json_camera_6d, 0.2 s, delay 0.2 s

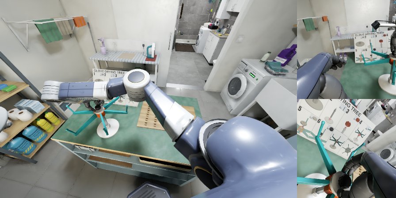R -302 46 582, 4 72 69, 36 -66 66, 37, tips 15 21 124, 24 72 125, 6 74 125, -10 40 60, -22 40 54. L -543 153 364, 43 29 85, 27 86 -43, 96, tips 15 12 123, 21 -106 124, 4 -106 125, -13 -107 122, -28 -104 102. Base. Camera 1531, 0 -73 -69
{"right": {"position": [-0.302, 0.046, 0.582], "rotation": [-0.930, -0.227, 0.288, 0.364, -0.657, 0.660], "gripper": 0.037, "thumb": [0.015, 0.021, 0.124], "index": [0.024, 0.072, 0.125], "middle": [0.006, 0.074, 0.125], "ring": [-0.010, 0.040, 0.060], "little": [-0.022, 0.040, 0.054]}, "left": {"position": [-0.543, 0.153, 0.364], "rotation": [0.860, -0.420, -0.288, 0.275, 0.859, -0.432], "gripper": 0.096, "thumb": [0.015, 0.012, 0.123], "index": [0.021, -0.106, 0.124], "middle": [0.004, -0.106, 0.125], "ring": [-0.013, -0.107, 0.122], "little": [-0.028, -0.104, 0.102]}, "base": [0.000, 0.000, 0.000]}

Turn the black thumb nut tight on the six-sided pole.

{"right": {"position": [-0.300, 0.046, 0.581], "rotation": [-0.878, 0.357, -0.319, -0.478, -0.622, 0.620], "gripper": 0.038, "thumb": [0.015, 0.020, 0.124], "index": [0.023, 0.073, 0.125], "middle": [0.006, 0.073, 0.125], "ring": [-0.010, 0.040, 0.065], "little": [-0.022, 0.040, 0.058]}, "left": {"position": [-0.544, 0.153, 0.364], "rotation": [0.861, -0.420, -0.287, 0.274, 0.859, -0.433], "gripper": 0.096, "thumb": [0.015, 0.012, 0.123], "index": [0.021, -0.106, 0.124], "middle": [0.004, -0.106, 0.125], "ring": [-0.013, -0.107, 0.122], "little": [-0.028, -0.104, 0.102]}, "base": [0.000, 0.000, 0.000]}
